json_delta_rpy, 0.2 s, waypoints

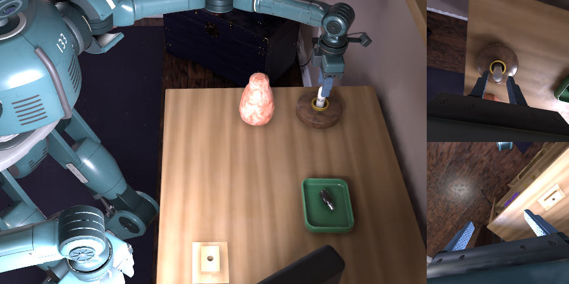R 482 -268 973, 0 0 -100, 0 100 0, 110. L 536 517 862, 0 0 -100, 56 -83 0, 40. Base. Camera 841 -493 1823, -35 55 -76, 84 54 0

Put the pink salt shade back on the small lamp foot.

{"right": {"position": {"x": 0.0, "y": -0.1, "z": -0.2}}, "left": {"position": {"x": 0.2, "y": -0.8, "z": 17.0}, "rotation": {"roll": 0.4, "pitch": -0.3, "yaw": 21.3}}, "base": {"forward": -0.3, "left": -0.1, "turn_left": 0.0}}
